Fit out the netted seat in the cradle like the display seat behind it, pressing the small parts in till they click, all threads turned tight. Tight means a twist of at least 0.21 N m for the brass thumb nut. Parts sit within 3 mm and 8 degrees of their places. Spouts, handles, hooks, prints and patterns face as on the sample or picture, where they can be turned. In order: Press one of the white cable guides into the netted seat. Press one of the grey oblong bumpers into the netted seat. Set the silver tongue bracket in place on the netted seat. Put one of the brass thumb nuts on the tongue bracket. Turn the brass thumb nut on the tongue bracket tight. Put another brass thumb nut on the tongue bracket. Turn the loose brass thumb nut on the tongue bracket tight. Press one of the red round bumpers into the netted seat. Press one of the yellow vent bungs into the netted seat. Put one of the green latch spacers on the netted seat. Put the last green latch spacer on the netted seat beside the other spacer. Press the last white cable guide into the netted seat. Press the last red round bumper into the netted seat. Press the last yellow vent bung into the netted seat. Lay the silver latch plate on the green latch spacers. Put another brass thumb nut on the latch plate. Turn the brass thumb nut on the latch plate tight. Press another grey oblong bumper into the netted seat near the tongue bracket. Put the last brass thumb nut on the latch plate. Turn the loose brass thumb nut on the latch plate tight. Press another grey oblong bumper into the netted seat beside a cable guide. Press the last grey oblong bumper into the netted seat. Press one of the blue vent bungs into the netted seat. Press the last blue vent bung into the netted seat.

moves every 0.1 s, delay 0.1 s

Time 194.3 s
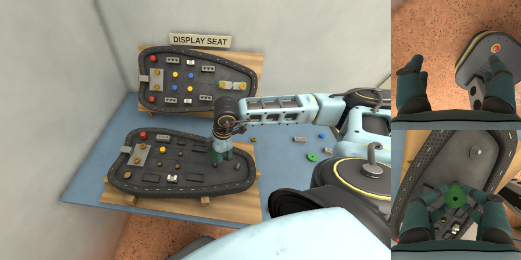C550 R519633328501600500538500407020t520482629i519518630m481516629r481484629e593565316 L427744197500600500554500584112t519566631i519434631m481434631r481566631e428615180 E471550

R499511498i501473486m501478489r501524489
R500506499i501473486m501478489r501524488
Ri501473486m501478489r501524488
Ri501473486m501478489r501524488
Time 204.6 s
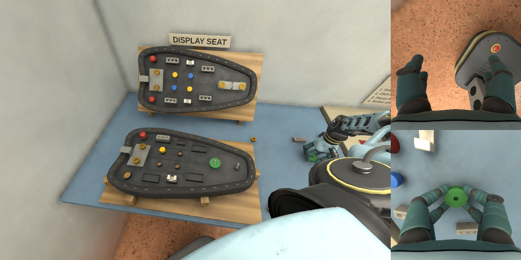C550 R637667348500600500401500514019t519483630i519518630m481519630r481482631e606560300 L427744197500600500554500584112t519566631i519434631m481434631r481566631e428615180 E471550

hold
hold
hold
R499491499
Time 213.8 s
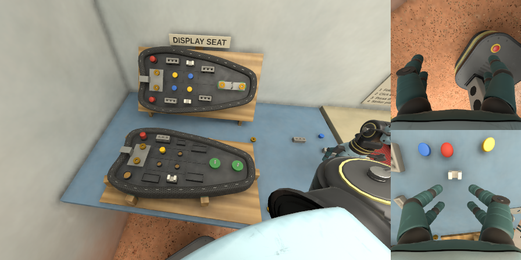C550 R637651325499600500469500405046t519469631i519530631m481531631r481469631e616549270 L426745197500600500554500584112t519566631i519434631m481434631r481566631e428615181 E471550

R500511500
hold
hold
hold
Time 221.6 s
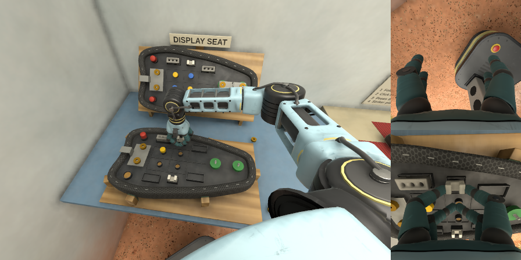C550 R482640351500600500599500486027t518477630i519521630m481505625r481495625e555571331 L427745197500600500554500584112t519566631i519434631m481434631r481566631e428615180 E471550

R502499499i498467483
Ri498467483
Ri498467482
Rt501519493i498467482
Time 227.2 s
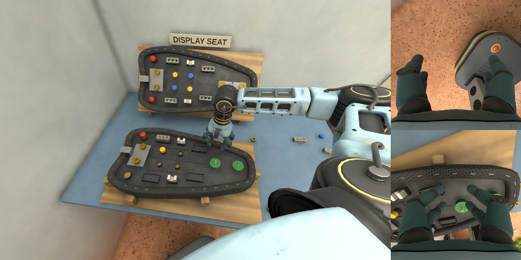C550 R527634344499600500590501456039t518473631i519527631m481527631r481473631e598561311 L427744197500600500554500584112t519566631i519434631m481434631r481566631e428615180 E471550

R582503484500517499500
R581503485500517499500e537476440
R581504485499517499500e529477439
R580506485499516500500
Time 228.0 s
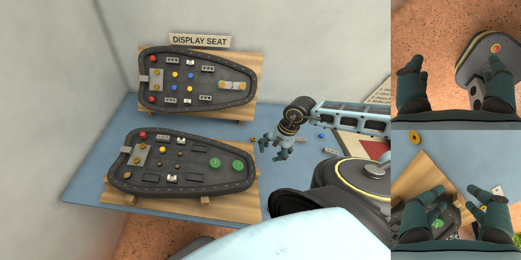C550 R580637335499600500567501426039t518473631i519527631m481527631r481473631e615545276 L427744197500600500554500584112t519566631i519434631m481434631r481566631e428615180 E471550

R580509486500517499500
R580510486500516499500
R579511485500516499500
R579510485500516499500e501504486
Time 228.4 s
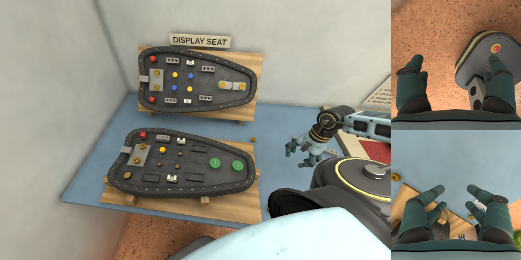C550 R603641331499600500553500416039t518473631i519527631m481527631r481473631e615544268 L427744197500600500554500584112t519566631i519434631m481434631r481566631e428615180 E471550

R579510485500517499500
R579510486500517499500
R578510486500517499500
R571509488500515499500
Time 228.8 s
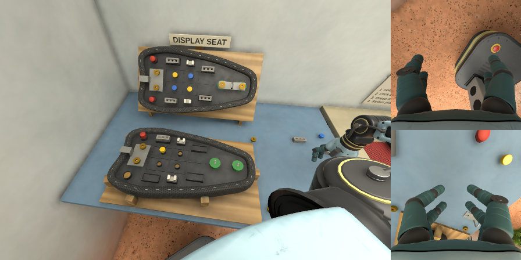C550 R629644326499600500537500407039t518473631i519527631m481527631r481473631e616546265 L427745197500600500554500584112t519566631i519434631m481434631r481566631e428615180 E471550

R560510490500512498500e501518510
R540516494500508498500
R523522497
R509522499500502499500
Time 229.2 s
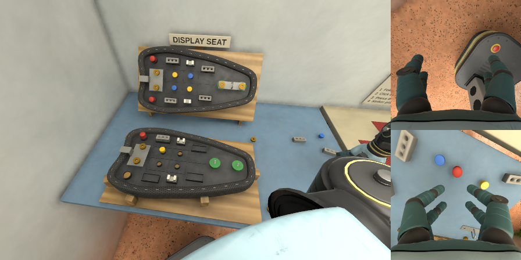C550 R649648322499600500523500403039t518473631i519527631m481527631r481473631e616551268 L426744197500600500554500584112t519566631i519434631m481434631r481566631e427615180 E471550

R503517501
R500510500
hold
hold
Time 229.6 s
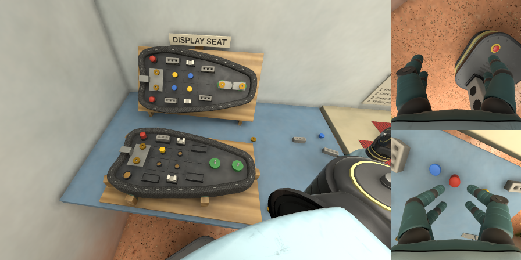C550 R652654322500600500521500402039t518473631i519527631m481527631r481473631e616555271 L426744197500600500554500584112t519566631i519434631m481434631r481566631e427615180 E471550

hold
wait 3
R497500501
hold
hold
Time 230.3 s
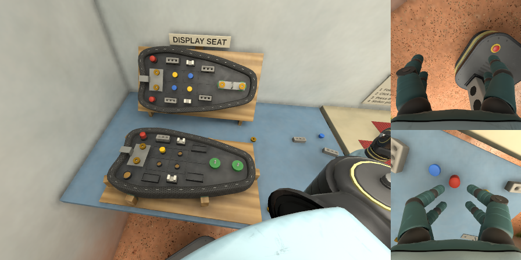C550 R652655322500600500521500402039t518473631i519527631m481527631r481473631e616555272 L426744197500600500554500584112t519566631i519434631m481434631r481566631e427615180 E471550

hold
hold
R498502500
R498506501
R498512502
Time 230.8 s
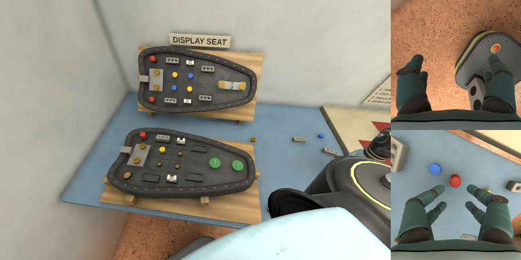C550 R652655322500600500521500402039t518473631i519527631m481527631r481473631e616555272 L426744197500600500554500584112t519566631i519434631m481434631r481566631e428615180 E471550

R498515502
R499517501
R499516500
R499514500
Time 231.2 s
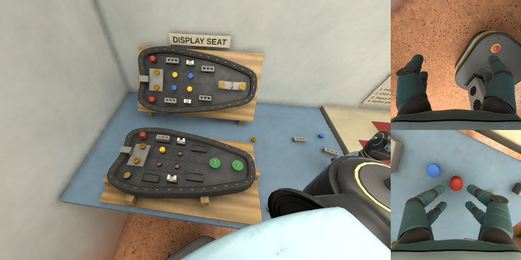C550 R651661323500600500521500402039t518473631i519527631m481527631r481473631e615558275 L426744197500600500554500584112t519566631i519434631m481434631r481566631e428615180 E471550

R499510500t500507500i500494500m500494500r500505501
Rt500504499i500494499m500494499r500505500
Rt500518494i500474491m500474490r500525491
Rt500505500i500495500m500495500r500505500
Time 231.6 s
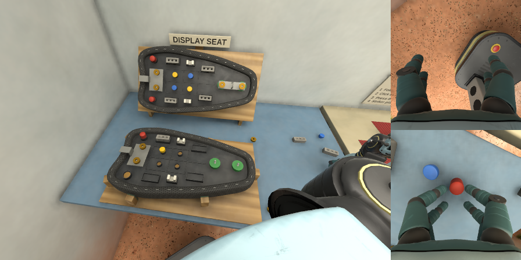C550 R651664323500600500521500402023t518480630i519519630m481518630r481481630e615560277 L426744197500600500554500584112t519566631i519434631m481434631r481566631e427615180 E471550

Rt500497501i500501501m500498501r500502501
Rt500509497i500484495m500491497r500509497
Rt500525488i500462478m500468480r500533480
Rt500536477i500452459m500456461r500544460
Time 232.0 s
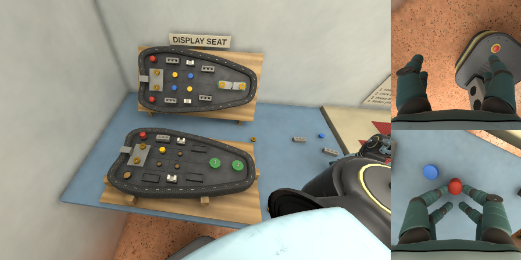C550 R651664323500600500521500402018t518482630i519516630m481505626r481494626e615560277 L426744197500600500554500584112t519566631i519434631m481434631r481566631e428615180 E471550

Rt500533479i500455462m500467470r500534469
Rt500532482i500456466m500468474r500533473
Rt500530484i500456467m500469475r500531475
Ri500457468m500470476r500531476
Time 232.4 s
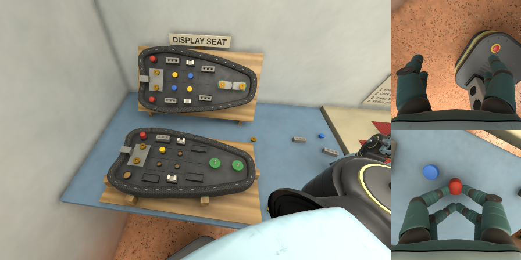C550 R651664323500600500521500402016t518483629i519516630m481504626r481495626e615560277 L426744197500600500554500584112t519566631i519434631m481434631r481566631e428615180 E471550

Rt501529484r500530476
Rt501528485i500458470m500471478r500529477
Rt500528486i500459471m500472479r500529478
R499496500t500527487i500460472r500528479
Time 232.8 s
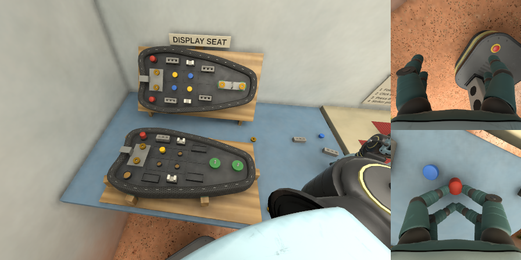C550 R651664323500600500521500402017t519483629i519516630m481505626r481495626e615560277 L426744197500600500554500584112t519566631i519434631m481434631r481566631e427615180 E471550

R499489500m500472480
R494479499500499500500i500460473m500473481r500527480
R485468500500496500500t500526487i500461474m500474481r500526481e504480477
R468464502500490500500t500525488i500462475m500475482r500525482
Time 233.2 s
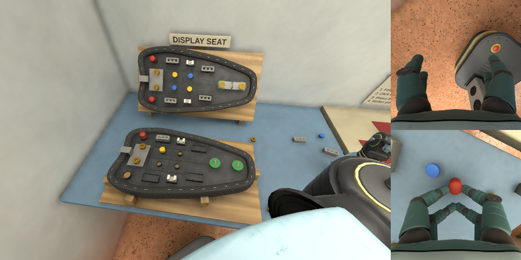C550 R650660323500600500521500402017t519483629i519516630m481505626r481495626e615558275 L426744197500600500554500584112t519566631i519434631m481434631r481566631e427615180 E471550

R449467504500481500500i500463476m500476483r500524483
R433472506500475500500t500524489i500464477m500477484r500524484
R424477507500471500500t500523489e498476485
R419479507500469500500e498482490
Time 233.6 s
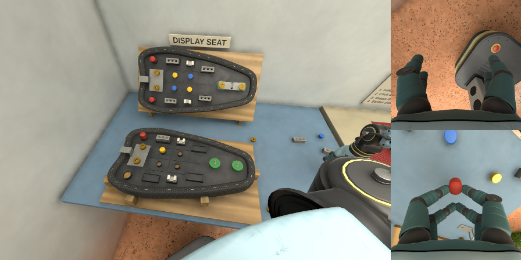C550 R634650324500600500541500409017t519483629i519516630m481505626r481495626e616549268 L426745197500600500554500584112t519566631i519434631m481434631r481566631e428615181 E471550

R418480506500469501500t500523490i500465478m500478485r500523485e498487495
R417480506500469501500e499491500
R417480505500469501500
R417481506500469501500i500465479m500478486
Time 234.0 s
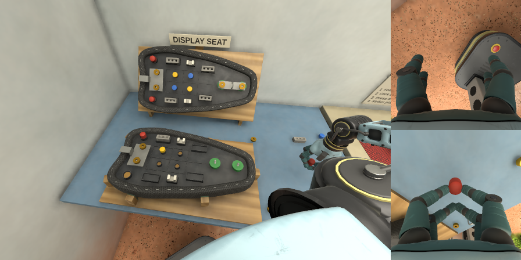C550 R605643327501600500572499431017t519483629i519516630m481505626r481495626e615543266 L427745197500600500554500584112t519566631i519434631m481434631r481566631e428615180 E471550

R417481506499469501500t500522491i500466480m500479487r500522486
R417481506499468501500e499507527
R417481505500469501500t500521491i501467481m500480487r500520487e498514531
R418483504500469501500t500520491i501469482m500481488r500519488
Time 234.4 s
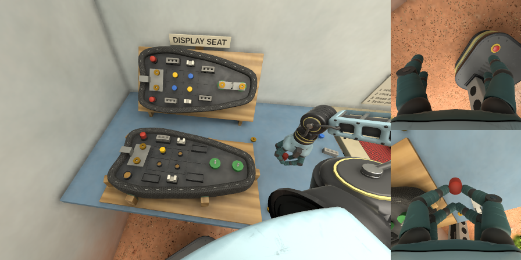C550 R579637329501600500592499460017t519483630i519516630m481505626r481495626e615544274 L427745197500600500554500584112t519566631i519434631m481434631r481566631e428615180 E471550

R418485503500469501500t500519492i501470484m500483490r500518490
R417488501500469501500t499518493i501471485m500484491r500517491
R417492499500469501500i501472485r500516491
R416495497500469501500t500517493i501472485m500485491
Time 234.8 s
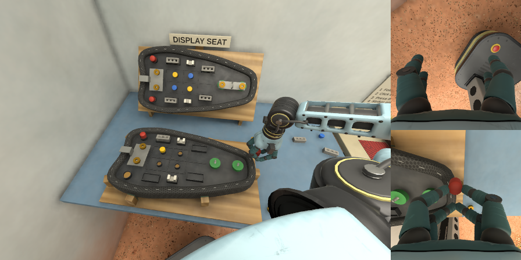C550 R555633330501600500599499490018t518483630i519516630m481505627r481495627e613549286 L427744197500600500554500584112t519566631i519434631m481434631r481566631e428615180 E471550

R416497496500469501500t500517494i501473486m500486492r500515491
R416498495500469501500t500516494i501474487r500514492
R417498494500469501500i501474487m500487493e444528561
R417498493500470501500t500516494i501475487r500513492e436525556
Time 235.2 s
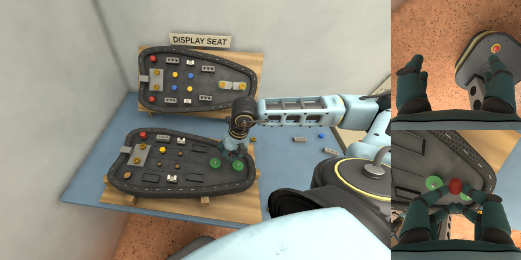C550 R525632329501600500596500529018t518482630i519516630m481505627r481495627e597561312 L427744197500600500554500584112t519566631i519434631m481434631r481566631e428615180 E471550

R417498492500470501500t500515494i501475488m500488493r500513493e430520550
R417499491500469501500i501476488r500512493
R417499489500469501500t500515495i501476489m500488494
R418499487501469501500i501476489
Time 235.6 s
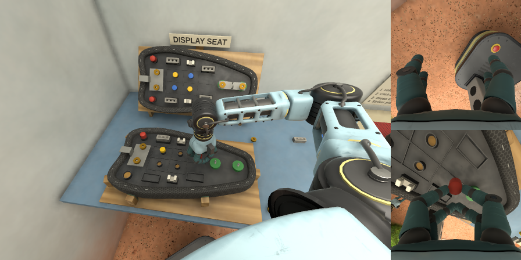C550 R498632327501600499580500560018t518482630i519516630m481505627r481494627e574568327 L427744197500600500554500584112t519566631i519434631m481434631r481566631e428615180 E471550

R418499486501469501500i501476489
R418498486501469501500
R418498485500469501500t500514495i501477489m500490494r500510494
R419499485500469501500t500513495i501478490m500491495r500509495
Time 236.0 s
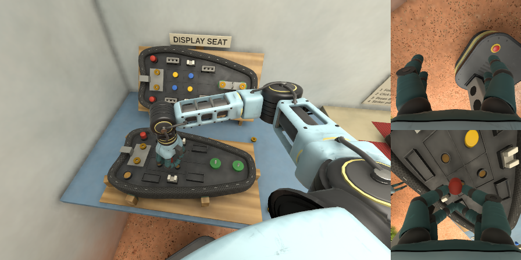C550 R471631322501600500555500584018t518482630i519516630m481506627r481494627e546571332 L427744197500600500554500584112t519566631i519434631m481434631r481566631e428615180 E471550

R419499486500469501500i501479491m500491496
R424499487500471502500t500512496i501480491m500492496r500509496
R432500488500474502500i501479491
R449506491501480502500
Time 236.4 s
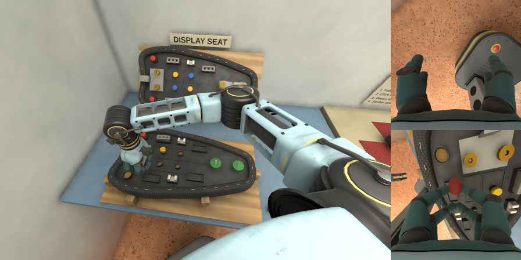C550 R449631319501600499528500596018t518482630i519517630m481506627r481494627e527571328 L427745197500600500554500584112t519566631i519434631m481434631r481566631e429615180 E471550

R468515495501488502500
R484520498i501480491r500508496
R494520500m500492496
R499515501i501481491m500493496
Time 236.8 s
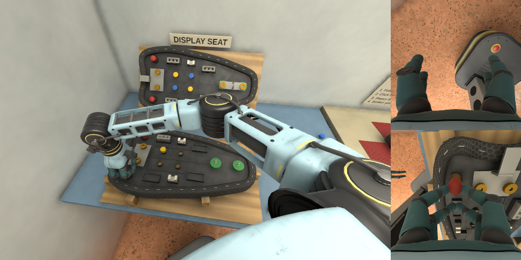C550 R438636317501600500514500599018t518482630i519517630m481506627r481494627e514571322 L427745197500600500554500584112t519566631i519434631m481434631r481566631e429615180 E471550

R501509501
hold
hold
Ri500479491m500492496
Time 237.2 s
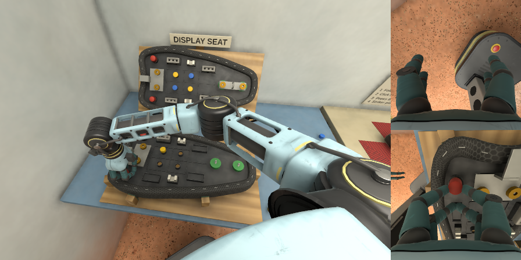C550 R437639317500600500514500599019t518482630i519517630m481506627r481494627e513573321 L427745197500600500554500584112t519566631i519434631m481434631r481566631e429615180 E471550

hold
Rm500491495r500509495
hold
hold
hold
R502500500
R504499500
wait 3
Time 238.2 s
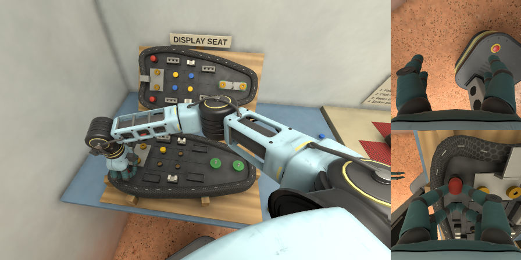C550 R438639317500600500514500599019t518482631i519517630m481506627r481494627e514573321 L427745197500600500554500584112t519566631i519434631m481434631r481566631e429615180 E471550

hold
R501500499
R502501499
R504502499
R504503500
R503504500
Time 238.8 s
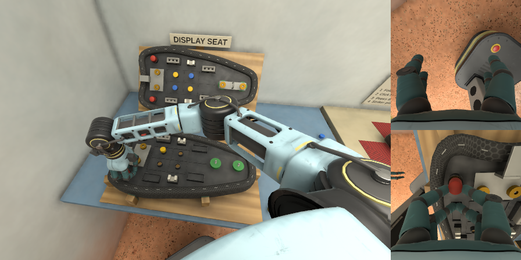C550 R438639317500600500514500599019t518482631i519517630m481506627r481494627e514573322 L427745197500600500554500584112t519566631i519434631m481434631r481566631e429615180 E471550

R502505500
R501505499
R501506499
R501505499
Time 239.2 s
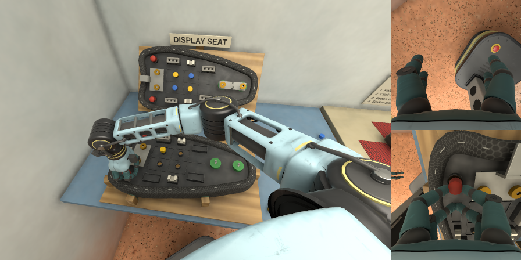C550 R438641317500600500514500599019t518482631i519517630m481506627r481494627e514574321 L427745197500600500554500584112t519566631i519434631m481434631r481566631e429615180 E471550

hold
R502499500
hold
hold
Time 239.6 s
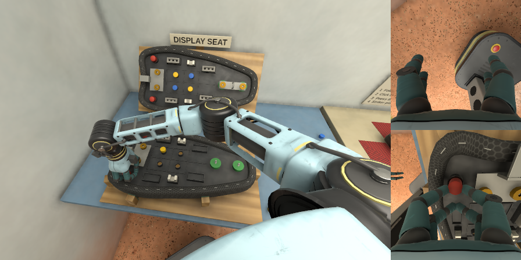C550 R438641317500600500514500599019t518482631i519517630m481506627r481494627e514574321 L427745197500600500554500584112t519566631i519434631m481434631r481566631e429615180 E471550

hold
hold
hold
R502503500t501516493i500474487m500487493r500513492
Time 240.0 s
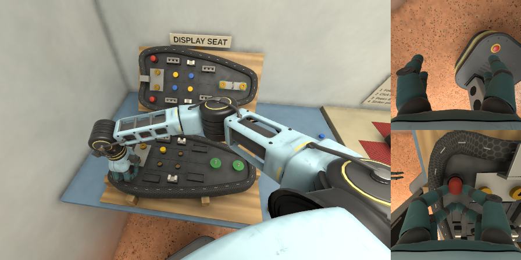C550 R438641317500600500514500599019t518482631i519517630m481506627r481494627e514574321 L427745197500600500554500584112t519566631i519434631m481434631r481566631e429615180 E471550

R502507500t501526487i500462475m500475482r500525482
R502511500t500529484i500458470m500471477r500529477
R502514500t500530483i500457467m500469475r500531475
R502514500t500531482i500456466m500468474r500532474
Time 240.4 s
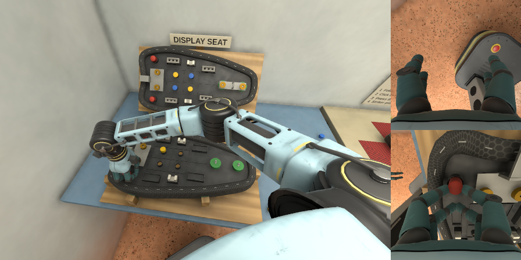C550 R438643317499600500514500599017t519483630i519516630m481505626r481495626e514575321 L427745197500600500554500584112t519566631i519434631m481434631r481566631e429615180 E471550

R502516500t500532480i500455464m500467472r500533471
R502517500t500534479i500453461m500465469r500535468
R501517501t499535478i500452458m500464466r500536465
R502516501r500537465
